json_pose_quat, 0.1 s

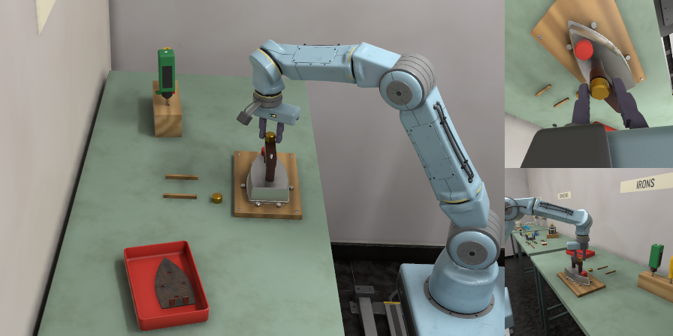R 536 -241 139, -1 0 -100, -91 42 0, 31. Base. Camera 665 1418 1165, -5 -83 -56, -100 2 6
{"arm": {"position": [0.536, -0.241, 0.139], "rotation": [0.003, 0.540, -0.842, 0.000], "gripper": 0.031}, "base": [0.000, 0.000, 0.000]}

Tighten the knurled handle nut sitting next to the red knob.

{"arm": {"position": [0.537, -0.234, 0.139], "rotation": [0.003, 0.725, -0.689, 0.001]}}
